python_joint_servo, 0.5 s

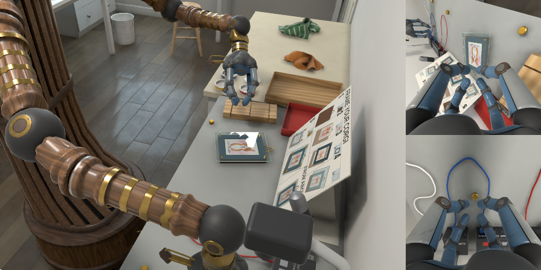R joints 56 65 -70 49 59 -87 -48, 743 -676 55, 0 0 -100, 80 61 0, 33, tips 0 -26 179, 26 0 179, 0 26 179, -26 0 179. L joints 50 51 -83 98 81 -62 4, 714 30 136, 16 -72 -67, -79 31 -53, 28, tips 0 24 179, 23 0 179, 0 -24 178, -23 0 179. Torso joints 360. Base. Camera 772 -1023 822, -14 76 -63, 98 20 2
right.servo_j([0.979, 1.136, -1.221, 0.849, 1.025, -1.524, -0.846])
right.gripper.move(0.033)
right.move_thumb(0.000, -0.026, 0.179)
right.move_index(0.026, 0.000, 0.179)
right.move_middle(0.000, 0.026, 0.179)
right.move_ring(-0.026, 0.000, 0.179)
left.servo_j([0.878, 0.886, -1.448, 1.713, 1.411, -1.080, 0.068])
left.gripper.move(0.028)
left.move_thumb(0.000, 0.024, 0.179)
left.move_index(0.023, 0.000, 0.179)
left.move_middle(0.000, -0.024, 0.178)
left.move_ring(-0.023, 0.000, 0.179)
torso.move(0.360)
base.move(0.000, 0.000, 0.000)

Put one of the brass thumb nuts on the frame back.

right.servo_j([0.981, 1.134, -1.222, 0.859, 1.022, -1.527, -0.839])
right.move_index(0.027, 0.000, 0.179)
right.move_middle(0.000, 0.027, 0.179)
right.move_ring(-0.027, 0.000, 0.179)
left.servo_j([0.881, 0.885, -1.448, 1.712, 1.413, -1.082, 0.064])
left.move_index(0.024, 0.000, 0.179)
left.move_middle(0.000, -0.024, 0.179)
